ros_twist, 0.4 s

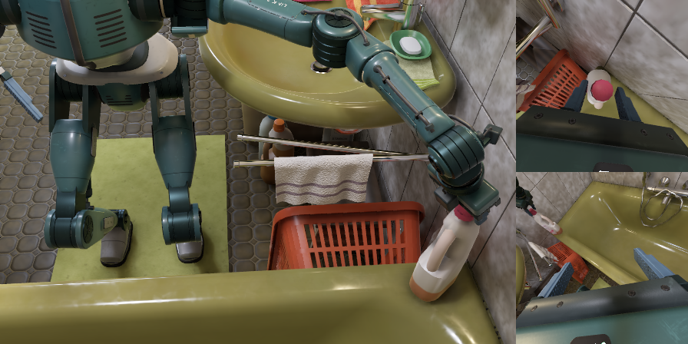R 424 -59 939, 46 60 -65, 72 -68 -13, 110. L 460 699 768, -22 44 -87, 90 43 0, 50. Camera 1007 282 1444, -69 5 -72, 7 100 1

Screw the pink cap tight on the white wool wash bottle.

right_twist: {linear: {x: 0.000, y: 0.000, z: 0.000}, angular: {x: 0.00, y: 0.00, z: 0.00}}
right_gripper: {position: 0.110}
left_twist: {linear: {x: -0.003, y: 0.000, z: 0.000}, angular: {x: 0.00, y: 0.01, z: 0.00}}
left_gripper: {position: 0.010}
